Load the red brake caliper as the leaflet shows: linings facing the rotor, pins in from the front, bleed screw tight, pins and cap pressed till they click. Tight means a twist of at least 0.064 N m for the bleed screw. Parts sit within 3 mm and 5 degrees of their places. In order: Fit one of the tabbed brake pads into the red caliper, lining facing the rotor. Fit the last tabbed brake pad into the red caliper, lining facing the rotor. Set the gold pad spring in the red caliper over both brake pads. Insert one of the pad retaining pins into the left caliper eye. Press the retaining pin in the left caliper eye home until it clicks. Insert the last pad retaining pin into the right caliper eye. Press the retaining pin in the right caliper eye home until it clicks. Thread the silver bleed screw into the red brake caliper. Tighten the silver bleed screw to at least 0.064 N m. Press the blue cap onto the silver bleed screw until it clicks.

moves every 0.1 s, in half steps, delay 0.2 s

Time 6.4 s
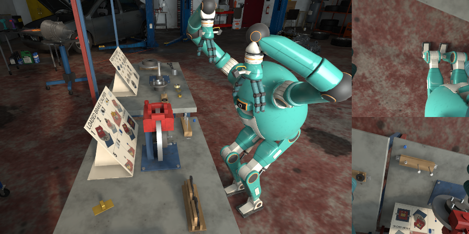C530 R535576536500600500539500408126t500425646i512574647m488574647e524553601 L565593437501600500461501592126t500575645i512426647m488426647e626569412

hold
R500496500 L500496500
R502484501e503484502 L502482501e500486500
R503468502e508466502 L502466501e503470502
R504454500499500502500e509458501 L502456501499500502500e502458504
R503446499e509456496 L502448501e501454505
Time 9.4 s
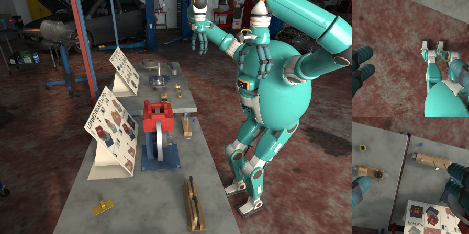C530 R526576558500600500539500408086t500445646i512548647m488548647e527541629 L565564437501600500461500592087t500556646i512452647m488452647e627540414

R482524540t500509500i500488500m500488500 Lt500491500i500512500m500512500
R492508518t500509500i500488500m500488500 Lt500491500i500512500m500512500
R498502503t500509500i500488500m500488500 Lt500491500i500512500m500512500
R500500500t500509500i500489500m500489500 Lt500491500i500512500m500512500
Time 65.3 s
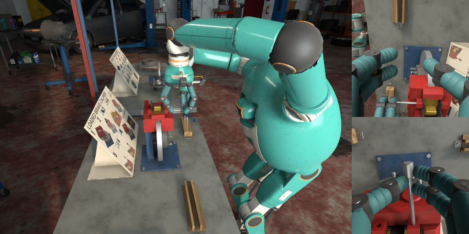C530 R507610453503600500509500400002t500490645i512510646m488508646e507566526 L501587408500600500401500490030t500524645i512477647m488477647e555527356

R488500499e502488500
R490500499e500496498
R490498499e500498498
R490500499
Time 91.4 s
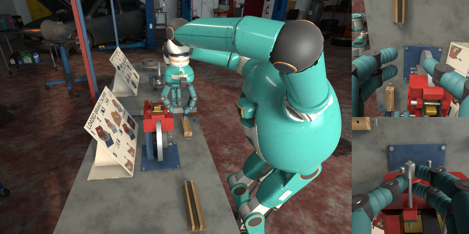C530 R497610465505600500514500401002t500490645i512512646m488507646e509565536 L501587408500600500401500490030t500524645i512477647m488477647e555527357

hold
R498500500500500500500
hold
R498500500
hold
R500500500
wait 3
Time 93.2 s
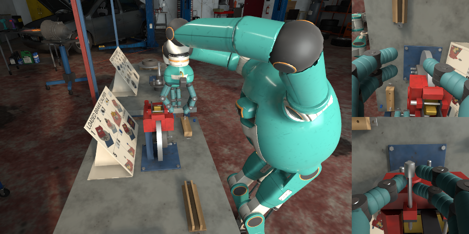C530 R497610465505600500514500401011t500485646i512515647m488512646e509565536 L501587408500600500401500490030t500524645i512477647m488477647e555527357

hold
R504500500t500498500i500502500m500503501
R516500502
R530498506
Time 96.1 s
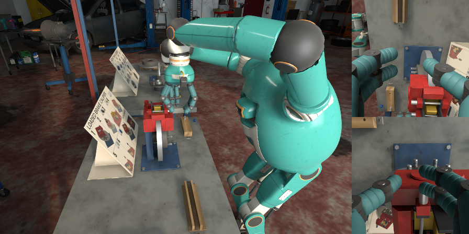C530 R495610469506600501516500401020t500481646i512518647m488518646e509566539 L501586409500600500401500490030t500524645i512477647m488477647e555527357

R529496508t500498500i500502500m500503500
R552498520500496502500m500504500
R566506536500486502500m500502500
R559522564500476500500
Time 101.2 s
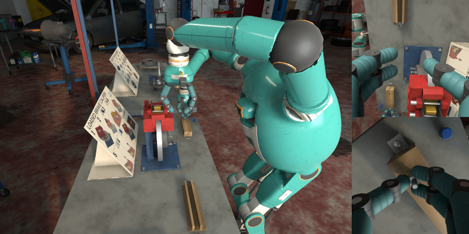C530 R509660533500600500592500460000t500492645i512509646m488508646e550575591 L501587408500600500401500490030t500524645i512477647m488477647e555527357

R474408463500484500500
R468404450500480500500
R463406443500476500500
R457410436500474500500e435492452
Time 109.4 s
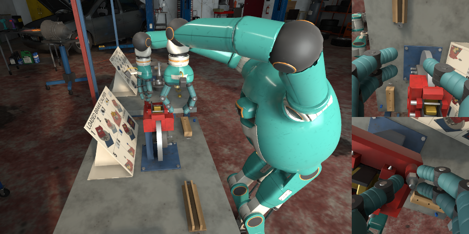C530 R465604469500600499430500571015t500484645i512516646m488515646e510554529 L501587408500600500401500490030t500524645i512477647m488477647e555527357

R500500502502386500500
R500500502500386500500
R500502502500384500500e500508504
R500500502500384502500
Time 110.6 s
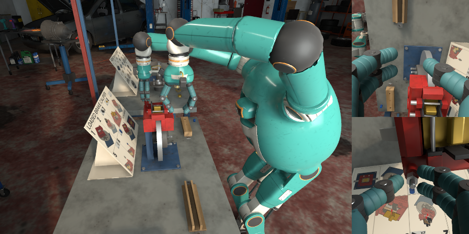C530 R464604470500600500525500403015t500484645i512516646m488515646e508560529 L501587408500600500401500490030t500524645i512477647m488477647e555527357

R498502498500384500500t500504500i500497500m500497500e499504496
R498500498500386502500i500496500m500496500
R500498498500386502500t500504500
R500500498502384502500t500505500i500496500m500496500e499502496
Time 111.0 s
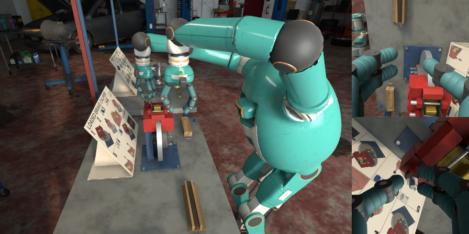C530 R464604470500600499590499457012t500485645i512515646m488514646e508561528 L501587408500600500401500490030t500524645i512477647m488477647e555527357

R498500498502392502500t500499500i500496500m500496500
R498500498500434500500t500499500
R500500500500478500500i500496500m500501500
R500500500i500496500
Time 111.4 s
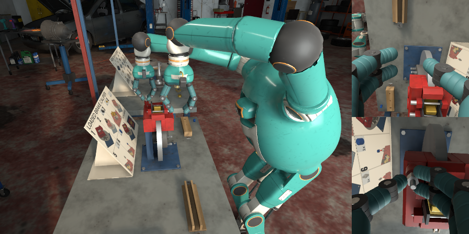C530 R464604469500600500594500535006t500488646i512511646m488510646e508562527 L501587408500600500401500490030t500524645i512477647m488477647e555527357

R498500500500500500500i500495500
Rt500501500i500497500m500500501
Rt500505498i500497498m500496499
R500500498500508500500t500510496i500494496m500492497
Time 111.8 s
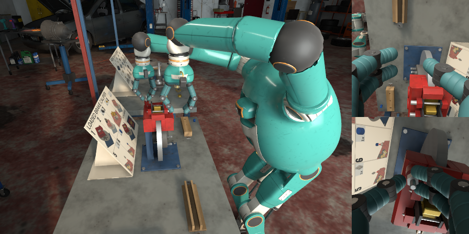C530 R464604469500600500592500539007t500486646i512508647m488512646e508562527 L501587408500600500401500490030t500524645i512477647m488477647e555527357

R500500500500548500500t500513494i500491495m500490495
R500500502500592500500t500510495m500491496e502492502
R500498502500610500500t500510496
R502498502500614500500
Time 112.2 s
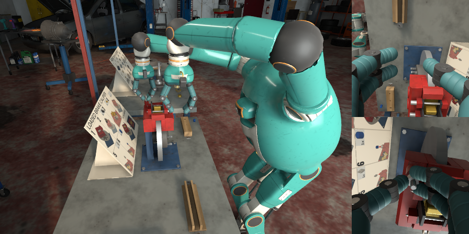C530 R464604469500600500599500515001t500490644i512507646m488509646e508562528 L501587408500600500401500490030t500524645i512477647m488477647e555527357

R502498502498616500500i500491497e501496506
R502498502498616500500
R502500502500616498500e504488502
R502500500500614498500
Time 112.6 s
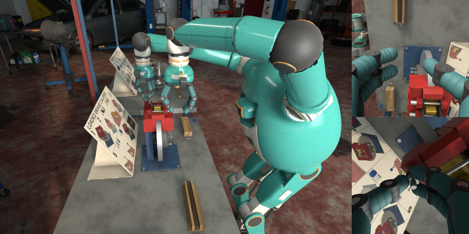C530 R464604470500600500575500434000t500490644i512507646m488509646e508561529 L501587408500600500401500490030t500524645i512477647m488477647e555527357

R502500500500614500500
R502500500500616500500
R502500500500616500500e502488500
R502500498498614500500
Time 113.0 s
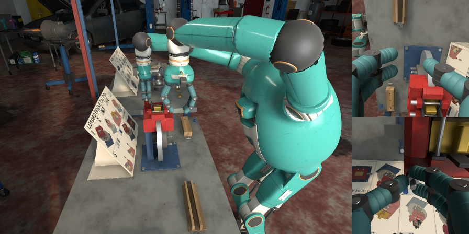C530 R465604470500600500498500400000t500490645i512506646m488509646e509559529 L501587408500600500401500490030t500524645i512477647m488477647e555527357

R502500498498614500500
R500500498500616498500
R500500498500616498500e504488499
R500500498500616500500
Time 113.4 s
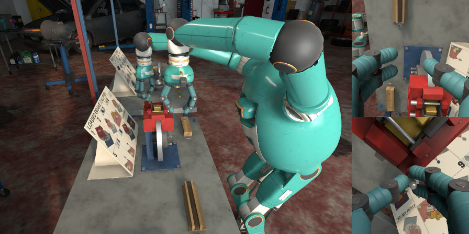C530 R465604470500600500422499437000t500490645i512506646m488509646e509558529 L501587408500600500401500490030t500524645i512477647m488477647e555527357

R500500498500614500500
R498500498500614500500t500511495
R498500498498616500500e502486496
R498500498498616500500
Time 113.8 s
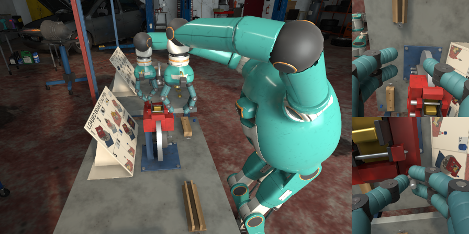C530 R465604469500600500402500519000t500490645i512506646m488509646e510556529 L501587408500600500401500490030t500524645i512477647m488477647e555527357

R498500498500614498500
R498500500500614498500
R498500500500616500500e502488496
R498500500500608500500t500508496i500493497m500494498
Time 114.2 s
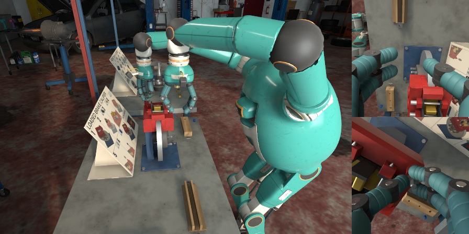C530 R465604469500600500452500588000t500490645i512506646m488509646e510554528 L501587408500600500401500490030t500524645i512477647m488477647e555527357

R498500500500566500500t500503499i500498499m500498500
R500500500500522500500t500499500i500501500m500501500
R500500500500504500500t500498500i500502500m500502500
Rt500497500i500503500m500503500
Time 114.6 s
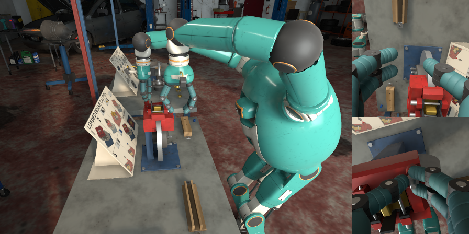C530 R464604469500600500512500599001t500490645i512507646m488509646e511552527 L501587408500600500401500490030t500524645i512477647m488477647e555527357

Rt500496500i500504500m500504500
Ri500504500m500504500
Rt500499500i500504500
Rm500500499
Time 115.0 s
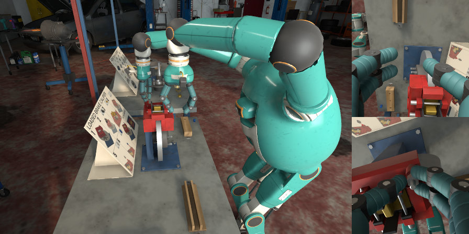C530 R464604469500600500513500599008t500486645i512510646m488513646e511552527 L501587408500600500401500490030t500524645i512477647m488477647e555527357

Ri500501500m500499500
R500500500500492500500
R502500502500452500500t500499500i500502500m500501500e500500502
R502500502500408500500i500503500m500501500
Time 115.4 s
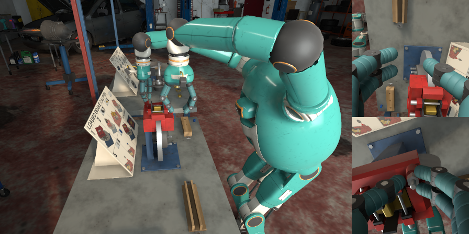C530 R464604469500600500510500599011t500486645i512513646m488514646e511552527 L501587408500600500401500490030t500524645i512477647m488477647e555527357

R502500502500388500500t500498500
R502502502500386500500e497512506
R502498500500386502500
R500498502500384502500m500501500e498504502
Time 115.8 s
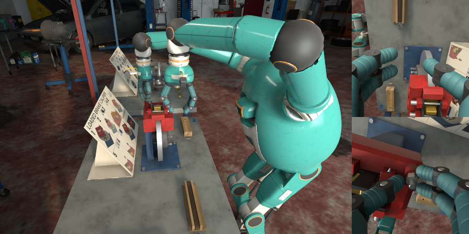C530 R465604469500600500438500578014t500484645i512515646m488514646e510554528 L501587408500600500401500490030t500524645i512477647m488477647e555527357

R500498502500384500500
R500500502500386500500
R500502502500386500500
R500500502500386502500e498506502
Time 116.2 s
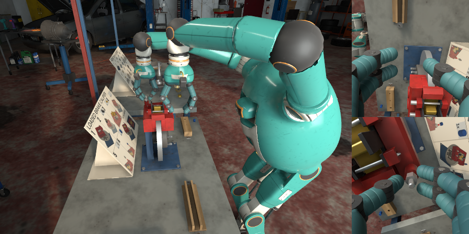C530 R465604469500600499400500503015t500484645i512516646m488515646e509556529 L501587408500600500401500490030t500524645i512477647m488477647e555527357

R500500502500386502500
R500500502502384502500
R498502502502384500500e498506498
R498500500500386500500
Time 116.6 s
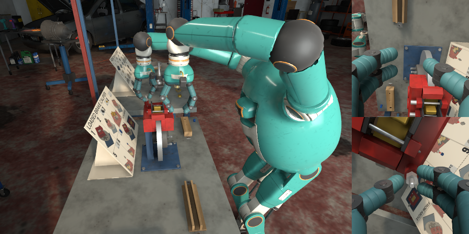C530 R465604470499600499434499425015t500484645i512516646m488515646e509558529 L501587408500600500401500490030t500524645i512477647m488477647e555527357

R498500500500386500500
R498500500500384502500e498504498
R498500500502384502500
R500500500502386500500
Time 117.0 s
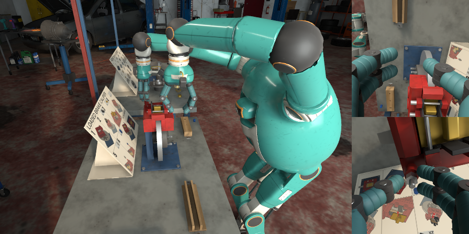C530 R464604470500600499515499401015t500484645i512516646m488515646e509560529 L501587408500600500401500490030t500524645i512477647m488477647e555527357

R500502498500386500500
R498500498500384500500t500503500i500496500m500497500e499502496
R498500498500384502500t500504500i500495500
R498498498500386502500m500497501
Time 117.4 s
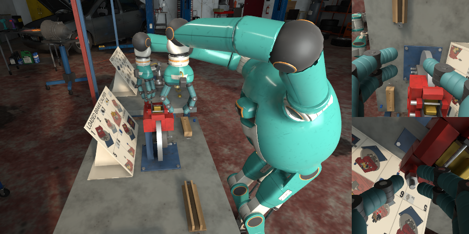C530 R464604470500600500585500448014t500484645i512515646m488515646e508561528 L501587408500600500401500490030t500524645i512477647m488477647e555527357

R498500498500386500500t500504501i500495500m500496501
R498500498500392500500t500499500i500495500m500496500e499500494
R498500498500434502500i500500499m500495500
R500500498500476502500t500502499i500498499m500498499
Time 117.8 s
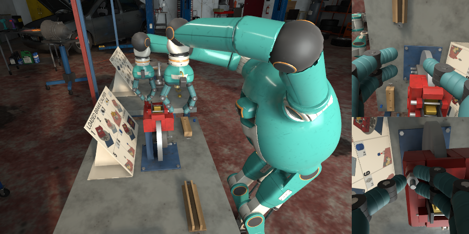C530 R464604469501600499596500529006t500488646i512510647m488511647e508562527 L501587408500600500401500490030t500524645i512477647m488477647e555527357

R500500500t500508498i500495498m500495498
Rt500513495i500491497m500492496
Rt500513495i500490496m500491496
Rm500490496
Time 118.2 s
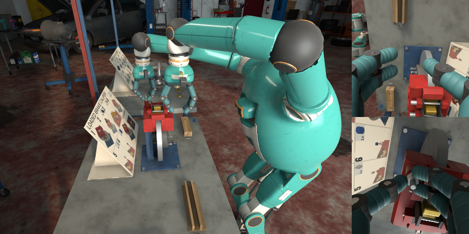C530 R464604469500600499592500540002t500490645i512508646m488510646e508562528 L501587408500600500401500490030t500524645i512477647m488477647e555527357

R500498500500510500500
R500500502500550500500
R500500502500592500500
R502500502500610498500e502492502
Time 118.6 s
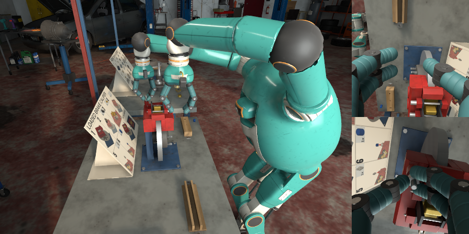C530 R464604469500600500597500524000t500491645i512508646m488509646e508562528 L501587408500600500401500490030t500524645i512477647m488477647e555527357

R502500502500614498500
R502498502500614500500
R502498502500614500500
R502500502498616498500e503488504
